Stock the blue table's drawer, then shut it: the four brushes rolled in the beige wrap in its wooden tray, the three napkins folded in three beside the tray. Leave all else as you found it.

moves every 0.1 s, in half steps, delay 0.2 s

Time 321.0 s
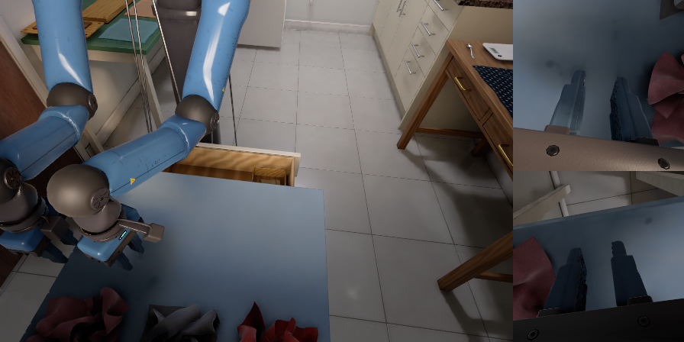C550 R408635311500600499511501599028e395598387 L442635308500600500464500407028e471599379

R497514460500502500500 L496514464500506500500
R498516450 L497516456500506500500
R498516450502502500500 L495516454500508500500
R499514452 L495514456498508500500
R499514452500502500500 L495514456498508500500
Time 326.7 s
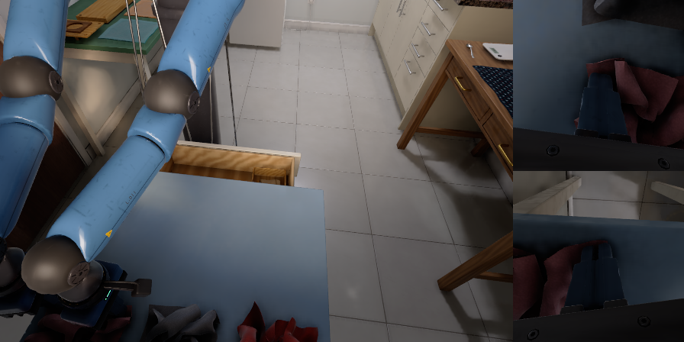C550 R407647290500600500488500599004e396572367 L438647286500600500481500402003e465573359

hold
R500508500502500500509
L502510502502500498507
hold
hold
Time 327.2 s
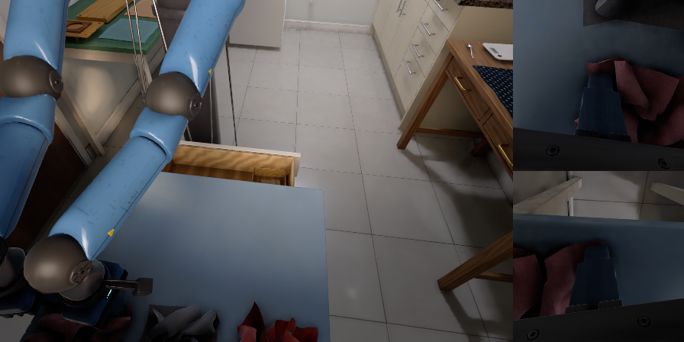C550 R407647290500600500488500599000e396571366 L439647286500600499481499402000e465574360

hold
R498510502 L500510502502500500500
L500510502502500500497
hold
hold
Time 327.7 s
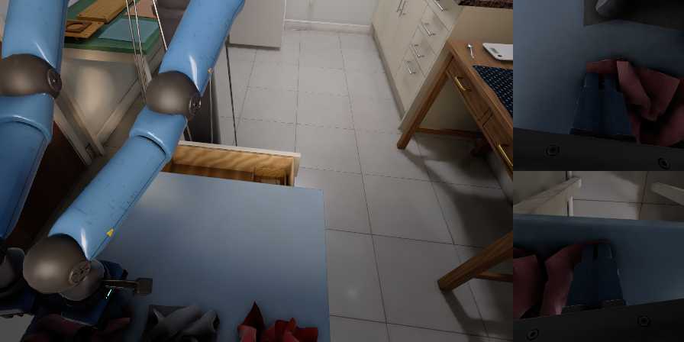C550 R406647290500600500488500599002e396571367 L439647286500600499481499402004e465574360

L502510502502500498509
R500512502
hold
L502510502502500500500
R498510502500500500497 L500510500502500500497
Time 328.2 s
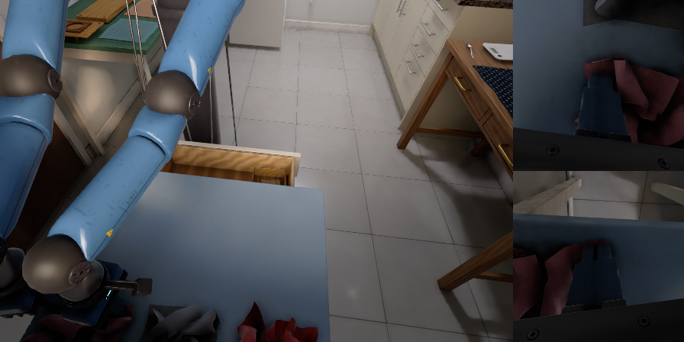C550 R406647290500600500488500599002e396571367 L439647286500600499481499402002e465573360

hold
L502508502
R500512502502500500504 L502508502500500500504
R500510502502500500490 L502508502502500500490
L502508502502500498500
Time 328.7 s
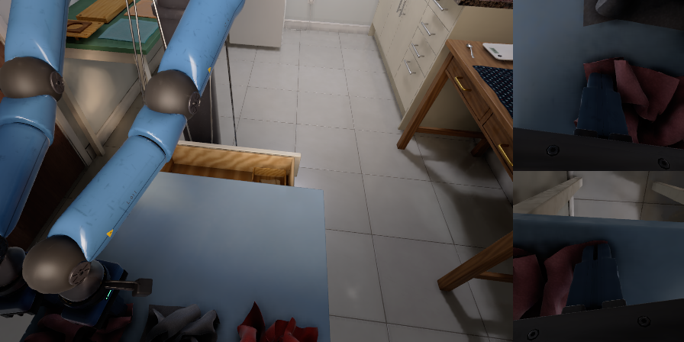C550 R406647290500600499488501599000e396572367 L438647286500600499481499402000e465574360

hold
hold
L500510502
hold
hold
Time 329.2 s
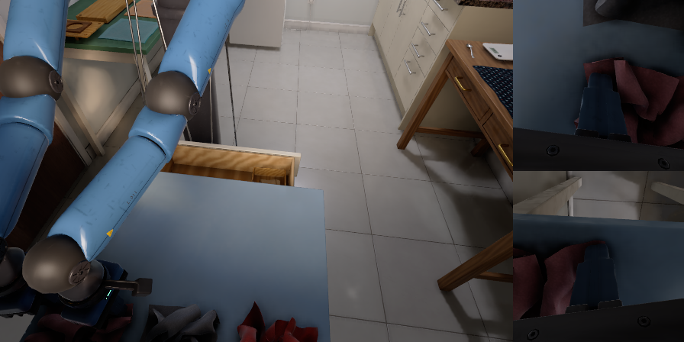C550 R406647290500600500488500599000e396572367 L438647286500600499481499402000e465573360

hold
R501510508 L503510508
R502510518 L504508520
R503510528 L505508530
R506508532 L506510532
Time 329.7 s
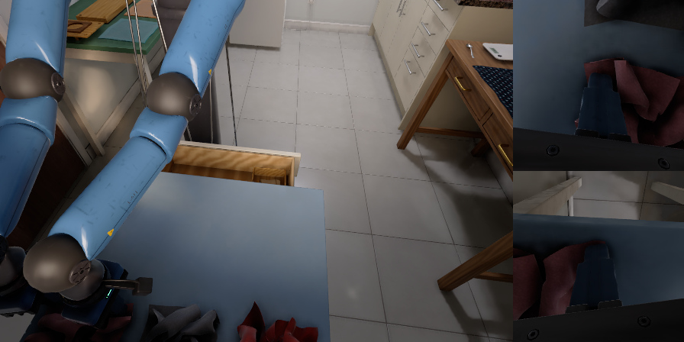C550 R407647291500600499488501599000e396576369 L439647288500600499481499402000e466578362

R506508532 L505508530
R505510530 L507508529
R505508530 L509508529
R505508530 L513510529
R505508530 L515508528
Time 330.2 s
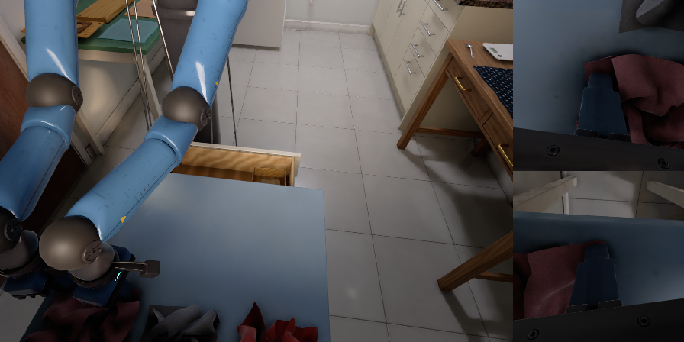C550 R408647298500600499488501599000e396588378 L440647295500600499481499402000e468589370

R507508529 L518510530
R507508529 L517510528
R507508529 L519508528
R506508521 L515508522
R503508512 L508508513
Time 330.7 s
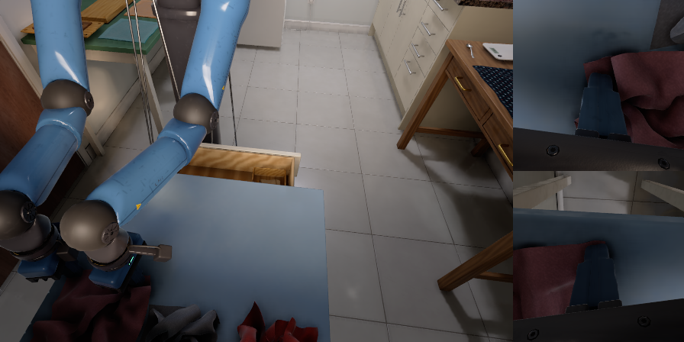C550 R410647306500600499488501599000e396595384 L444647301500600499481499402000e472597377

hold
hold
R500506502 L502506502
R500502502 L502504502
R500500502 L502500502
R500498500500500500523 L502498502502500500523
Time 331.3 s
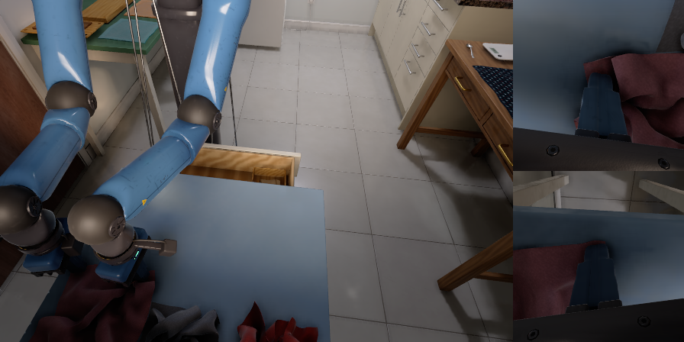C550 R410647307500600500488500599000e397596385 L445647303500600499481499402000e472598378

L504498500502494500500
R500498498 L504498500500488500500
R500498498 L502498500500486500500
R500498496 L502500498500484500500
L504500498500484500500
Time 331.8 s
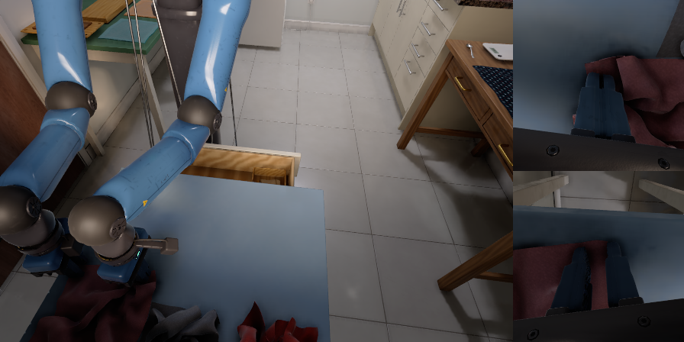C550 R410647306500600500488500599023e397596385 L446647303500600500489500401022e472598377

R502500496 L504500498502486500500
R502500496 L502500498502486500500
R502498496 L502500498500486500500
hold
L500500500500498500500
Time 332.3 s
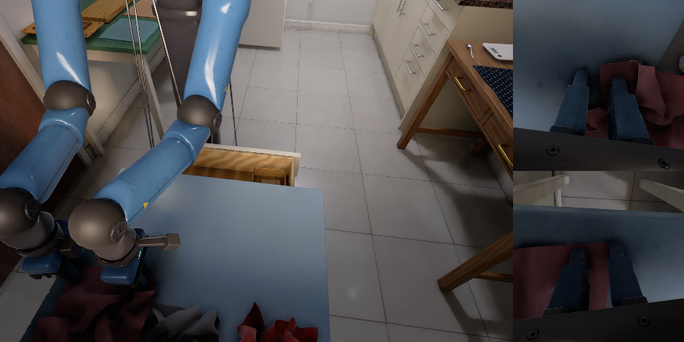C550 R411647305500600500488500599023e397595384 L447647302500600501502501400023e472597376

hold
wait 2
R500496500 L500494502
R500492500 L500490502
R500490500 L500488500
R500492500 L502488498500498500500
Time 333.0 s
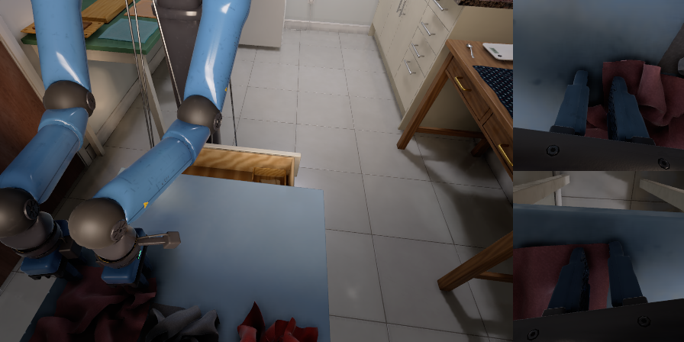C550 R411646305500600500488500599023e397595384 L447646302500600501503501400023e472597376

R500494498500504500500 L505492491500486500500
R501498494500506500500 L506498485498472500500
R503500492502506500500 L508500483498466500500
R503500492502506500500 L508500485498468500500
R501502494 L507502489500480500500
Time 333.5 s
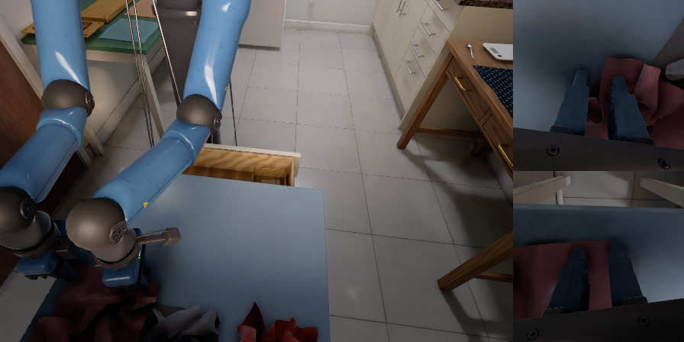C550 R411645304500600500491500600023e397593382 L448645299500600500520500402023e473595375

R502508500500502500500 L504508496500494500500
R500508502 L500510500
R500508502 L498510502
hold
hold
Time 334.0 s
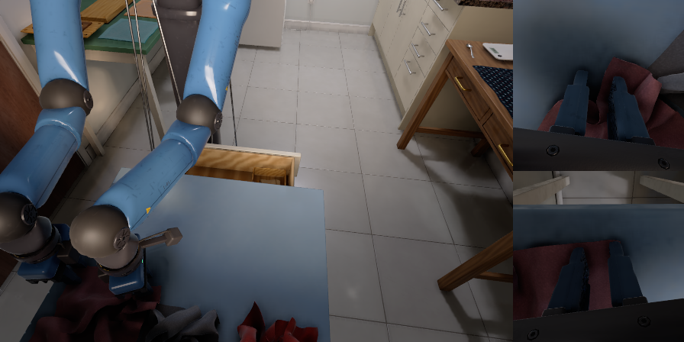C550 R411647303500600501493499600023e397592382 L449647298500600500529500404023e473595374

R500500500
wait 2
L500490500
L500480500
L500476500
L502478500500502500500
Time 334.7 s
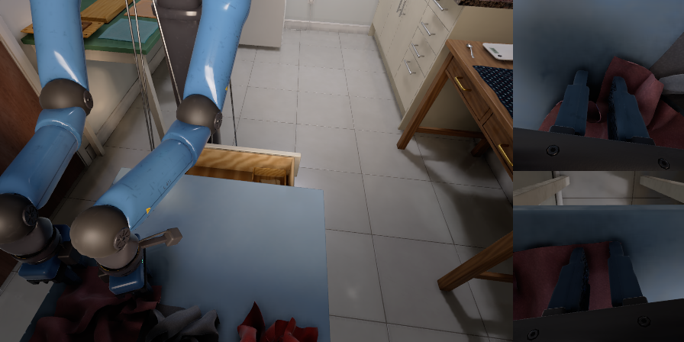C550 R411647303500600501493499600023e397592382 L449645298500600500529500404023e473595374

L507488493500510500500
L514496484500518500500
L516500480500524500500
L514500482500524500500
L509498491
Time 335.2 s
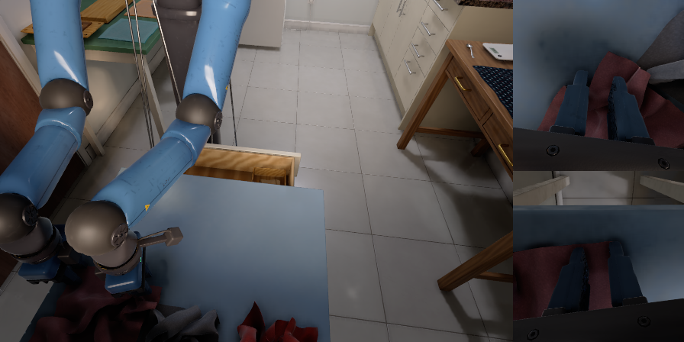C550 R411647303500600501493499600023e397592382 L451642296500600500519500402023e474592371

L504498498500504500500
hold
hold
L498504502500512498497
L496508504500524498500
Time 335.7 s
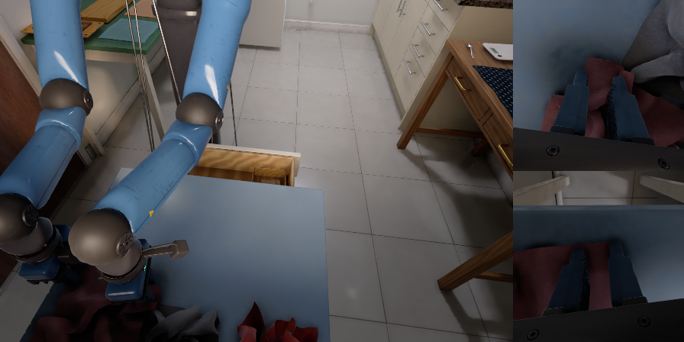C550 R411647303500600501493499600023e397592382 L452642294500600500510500401023e474591370

L496508504498530500500
L496508504498528500500
L498512504500516500500
L498512502
L500514500
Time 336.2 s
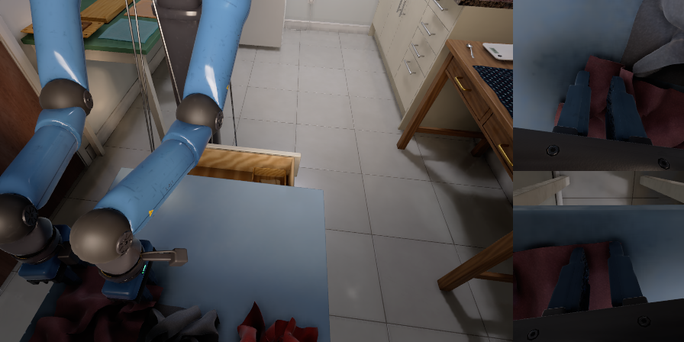C550 R411647303500600501493499600023e397592382 L451644295500600499489499401020e474593371

L500512500
L500506500
hold
hold
hold
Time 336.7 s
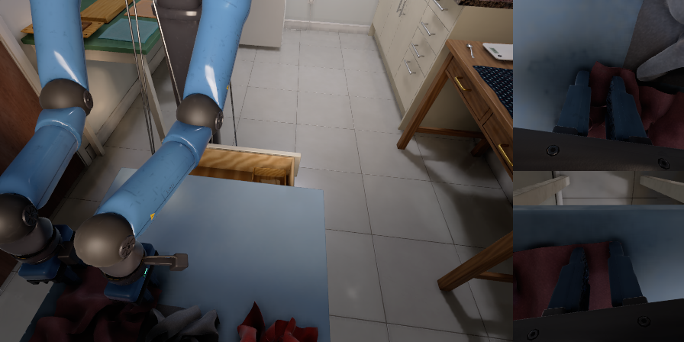C550 R411647303500600501493499600023e397592382 L451647295500600500488500401020e474593371

L500502502
R500504500 L500504502
R500506500 L500506500
R500508500 L500508500
hold
hold
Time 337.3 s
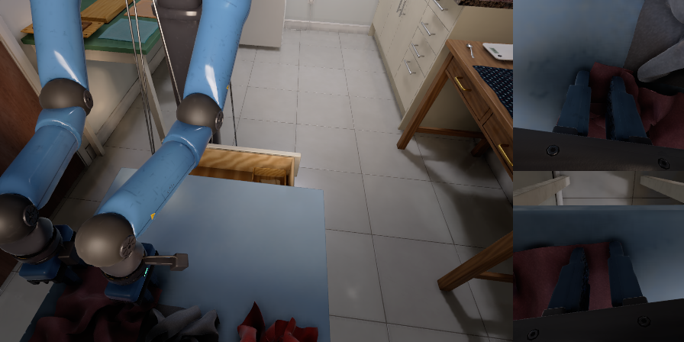C550 R411647303500600500493500600023e397592381 L451647295500600499488499401020e474593372

R500510500500500500494 L500508500502500500497
L500508500502500500496
L500508500502500500508
R500508500
L500510500
hold
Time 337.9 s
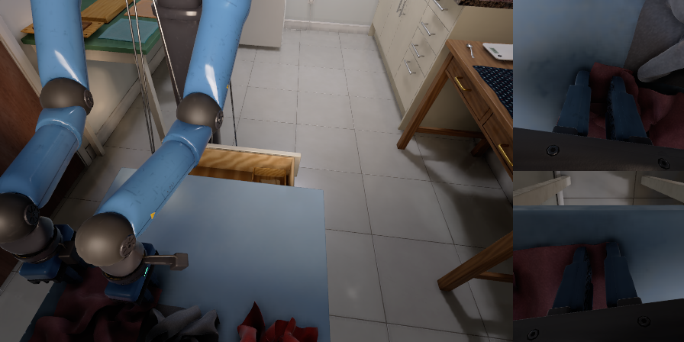C550 R411647303500600500493500600017e397592382 L451647295501600499488499401018e474593371

R500508500500500500497 L500508500502500500496
R500510500
hold
hold
hold
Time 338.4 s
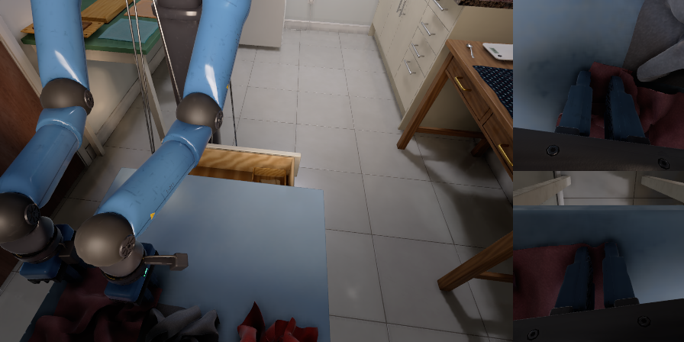C550 R411647303500600500493500600015e397593382 L451647295501600499488499401018e474593371

hold
R500508500502500500495 L500510502502500500496
hold
R500510500500500500495
hold
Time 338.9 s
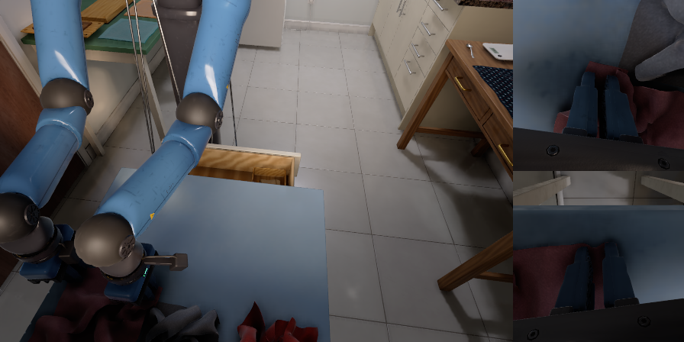C550 R411647303500600500493500600015e397592381 L451647295501600499488499401010e474593371

hold
L500508502
R500510500502500500497 L500508502502500500497
L500510502
hold
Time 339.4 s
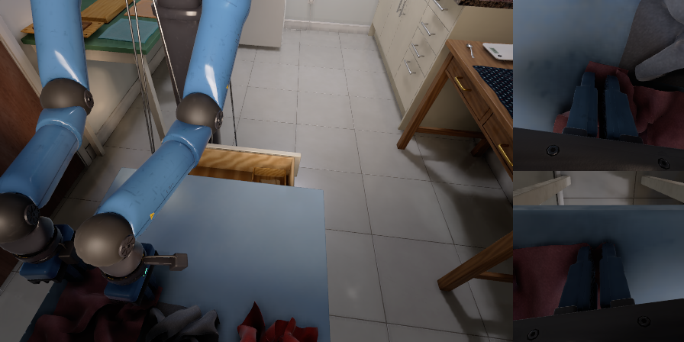C550 R411647303500600500493500600006e397592381 L451647295501600499488499401010e474593371

R498508500500500500500
R500502498 L500502498500500500500
R500502498500500500503
hold
hold
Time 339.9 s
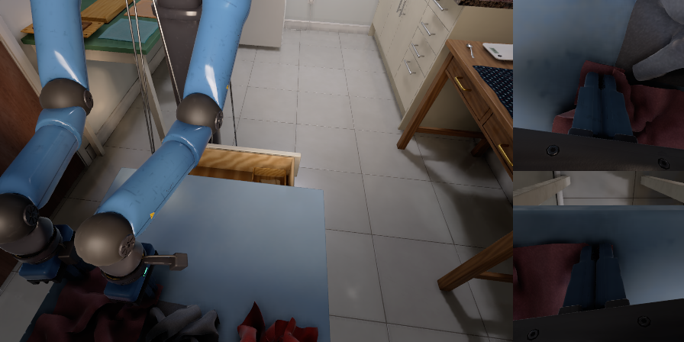C550 R411647303500600500493500600005e397592381 L451647294501600498488498401004e474593372

hold
R500502500502500500497 L500500500502500500500
R500502500502500500497 L500496502
R500502500500500500500 L500494502502498502500
L500494502502498502515
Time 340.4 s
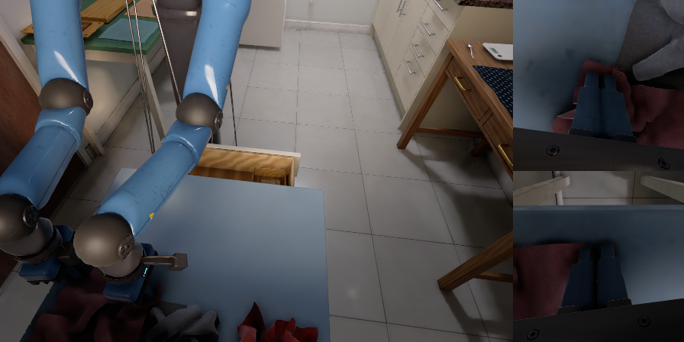C550 R411647303500600501493499600007e397592381 L451647295501600499488499401004e474593371

R500502500500500500504 L500494502
L500498502
R500502500500500500497 L500500502
L500500504
hold
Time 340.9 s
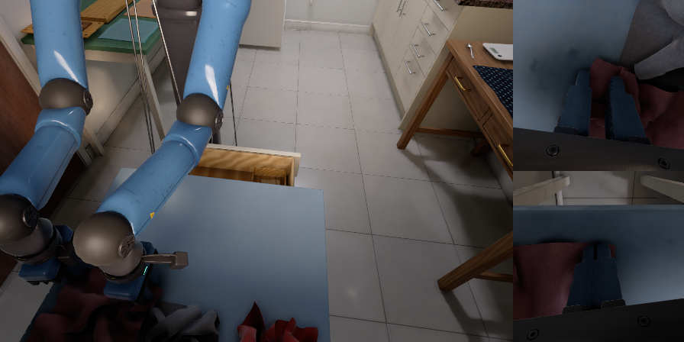C550 R411647303500600501493499600001e397592381 L451646295500600500489500401019e474593371

R500502500500500500504 L500500504
R500502500500500500490
L502500504
L502502502
L500506500
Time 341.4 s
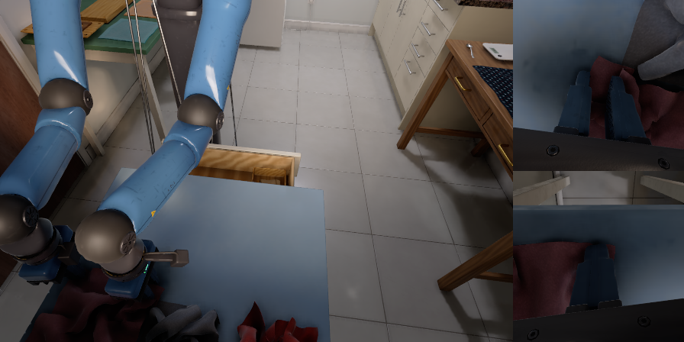C550 R411647303500600501493499600000e397592381 L452646296500600500489500401019e474594372

L500506500
L500506500
hold
hold
hold
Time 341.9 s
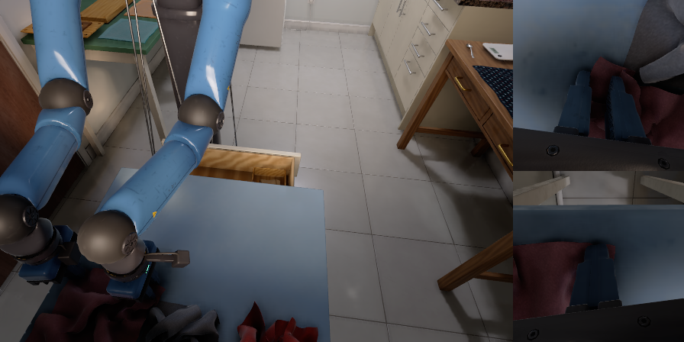C550 R411647303500600500493500600000e397592381 L452647296500600500489500401019e474594373

R500492502 L500492500
R500482502 L500484500
R500478502 L500480500
R500478502 L500478502
R500476502 L500478500
R500478502 L500480500
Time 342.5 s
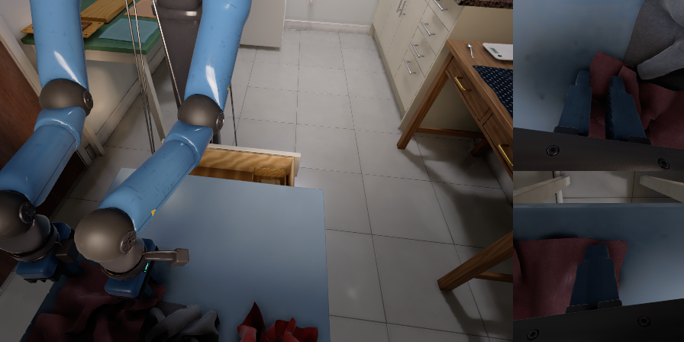C550 R411644303500600500493500600000e397592381 L452644296500600500489500401019e474594372

R500488502
hold
R500500500
hold
R500498500
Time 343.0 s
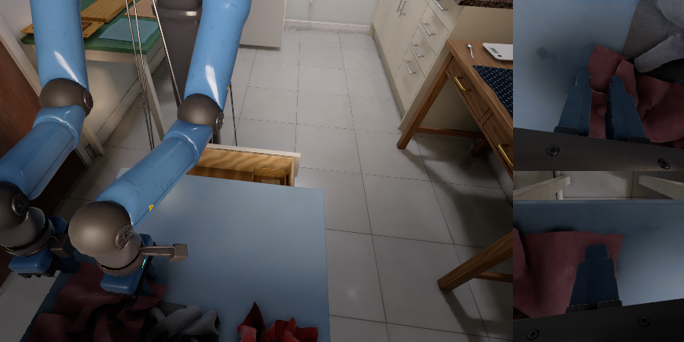C550 R411640304500600501493499600000e397592381 L452641296500600500489500401019e474593372

hold
R500498500
R500498500
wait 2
R502500498500508500540
R504500498500516500540
R506500497498518500540
R506500495498518500540
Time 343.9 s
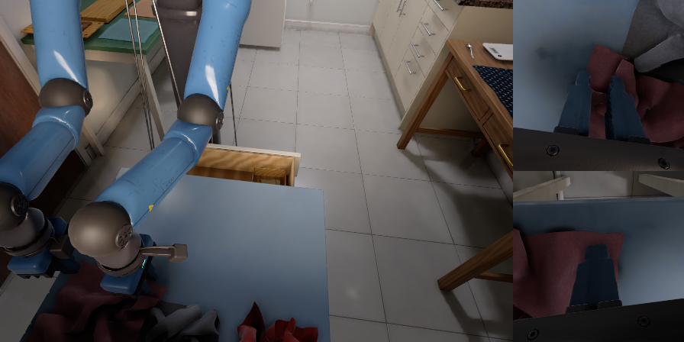C550 R412640303500600501499499600000e397592381 L452641296500600500489500401019e474593372

R506502495500518500540
R506502497500516500533
R504508498500510500500
R500516500
R500518500
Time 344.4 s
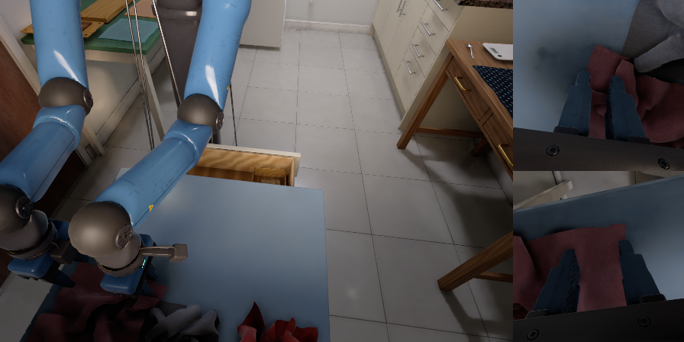C550 R413641302500600500514500599045e398591380 L452641296500600500489500401019e474593372

R500518502
R500516500
R500516500
R500510500
hold
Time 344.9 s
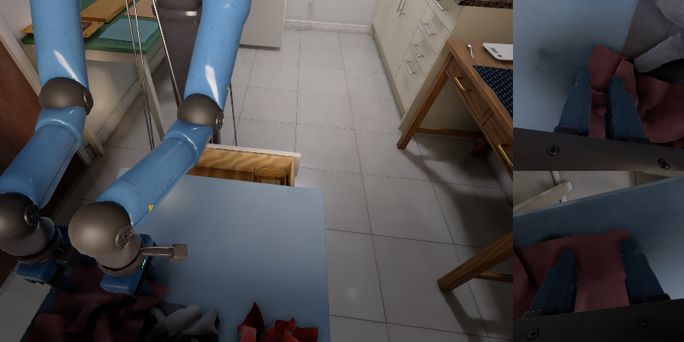C550 R413646302500600500514500599045e398591381 L452641296500600500489500401019e474593372

hold
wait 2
R500502500
R500504500
hold
R500502502
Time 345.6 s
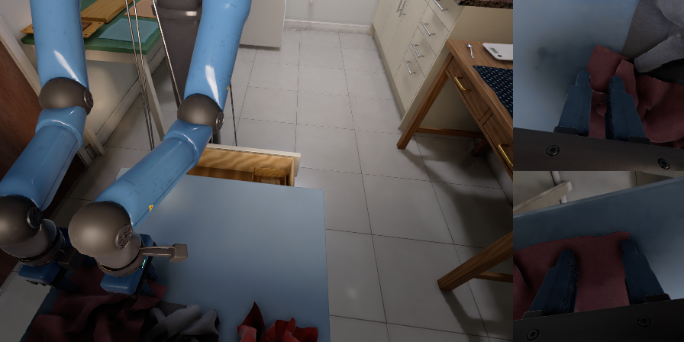C550 R413647302500600500514500599045e398591381 L452641296500600500489500401019e474593372

R500504502
R500504502500500500494
hold
R500506500
hold
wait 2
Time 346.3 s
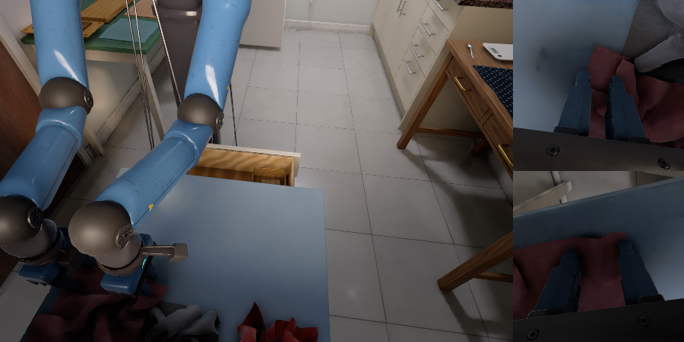C550 R413647302500600500514500599039e398591380 L452641296500600500489500401019e474593372

R498506500500500500494
hold
R500506502
hold
R500506502500500500495
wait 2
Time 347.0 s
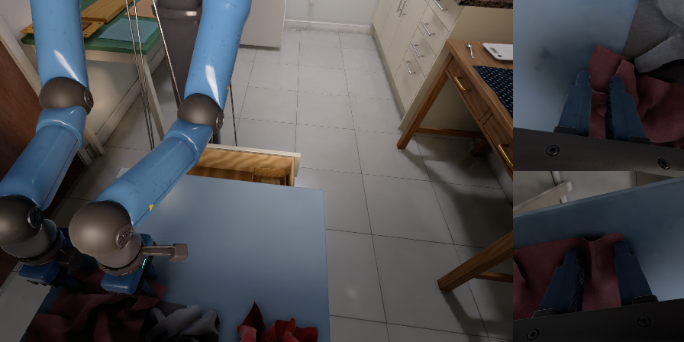C550 R413647302500600500514500599028e398591381 L452641296500600500489500401019e474593372

hold
R500508500500500500495
hold
R498506500
hold
R500506500500500500495
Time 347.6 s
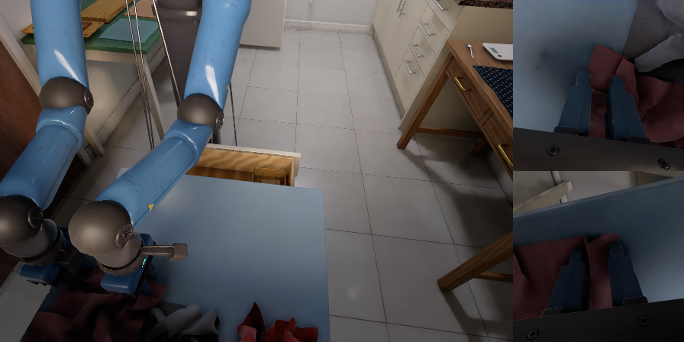C550 R413647302500600500514500599023e398591381 L452641296500600500489500401019e474593372

hold
hold
hold
R500506502500500500495
hold
hold
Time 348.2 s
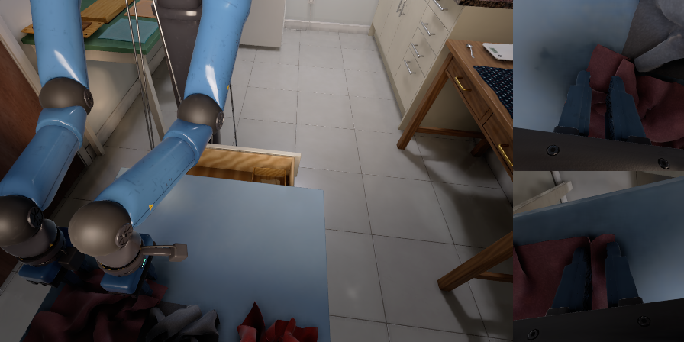C550 R413647302500600500514500599014e398591381 L452641296500600500489500401019e474593372

hold
R498506500500500500495
hold
hold
hold
R500506500500500500497
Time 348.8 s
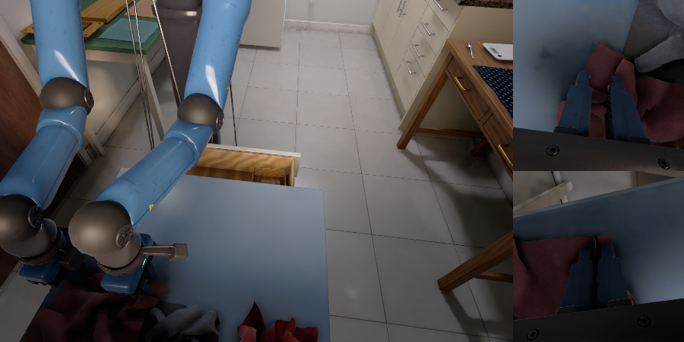C550 R413647302500600499514501599008e398591381 L452641296500600500489500401019e474593372

hold
R500506502502500500505
hold
R498506502500500500497
hold
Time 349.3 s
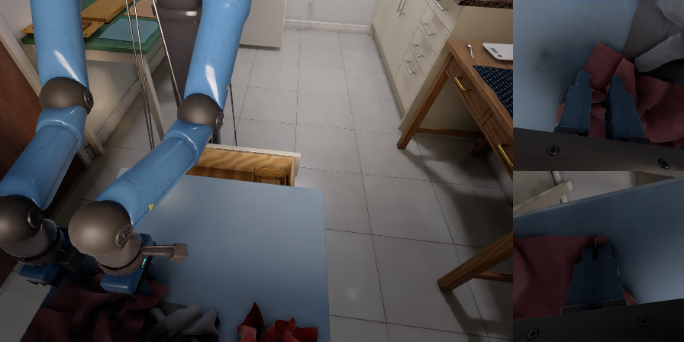C550 R413647302500600500514500599003e398591380 L452641296500600500489500401019e474593372

R500506502500500500497
hold
hold
R500508500
hold
R500508502502500500504
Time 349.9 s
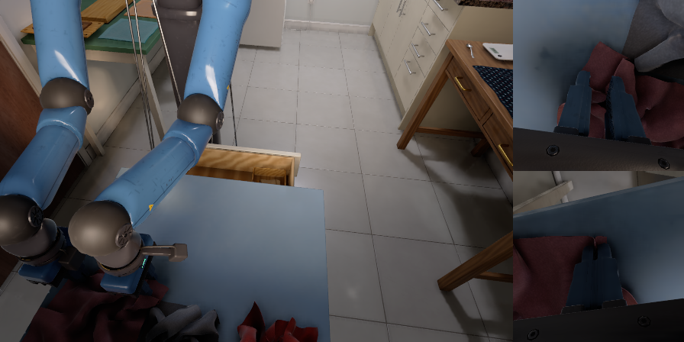C550 R413647302500600499514501599002e398591381 L452641296500600500489500401019e474593372

hold
hold
R500506502
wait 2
L504502500498500500494
L506504499
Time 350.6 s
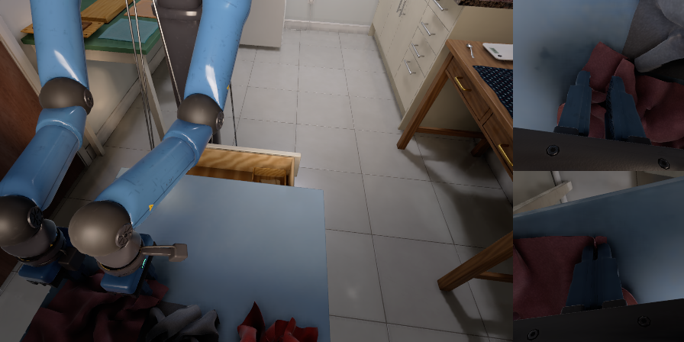C550 R413647302500600500514500599002e398591381 L452641296500600500489500401019e474593372

L508506499496500500500
L510506499494500501495
L510506499496500500496
L508506499496500500500
L504512500
